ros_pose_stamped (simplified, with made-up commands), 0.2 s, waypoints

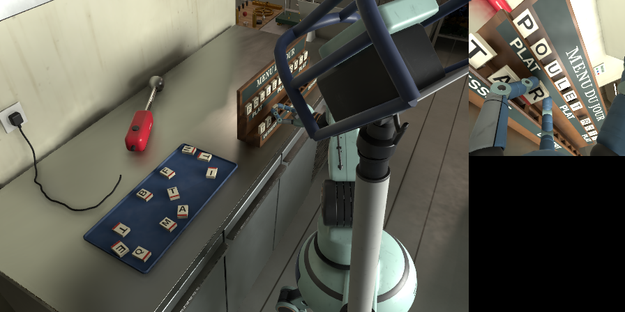R 262 -541 117, 95 -30 2, -28 -83 48, 92, tips 0 -24 146, 98 57 126, -22 13 147. Base. Camera 42 705 971, 23 -71 -66, -96 -29 -1
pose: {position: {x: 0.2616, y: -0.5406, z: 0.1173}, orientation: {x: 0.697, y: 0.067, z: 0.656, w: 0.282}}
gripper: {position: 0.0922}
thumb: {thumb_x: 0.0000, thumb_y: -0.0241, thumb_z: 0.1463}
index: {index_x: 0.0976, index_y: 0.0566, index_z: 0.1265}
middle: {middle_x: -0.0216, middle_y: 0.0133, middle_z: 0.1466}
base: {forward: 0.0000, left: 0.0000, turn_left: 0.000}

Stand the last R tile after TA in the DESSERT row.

pose: {position: {x: 0.2612, y: -0.5407, z: 0.1115}, orientation: {x: 0.695, y: 0.079, z: 0.655, w: 0.284}}
gripper: {position: 0.0774}
thumb: {thumb_x: 0.0000, thumb_y: -0.0176, thumb_z: 0.1433}
index: {index_x: 0.0974, index_y: 0.0562, index_z: 0.1260}
middle: {middle_x: -0.0155, middle_y: 0.0044, middle_z: 0.1430}
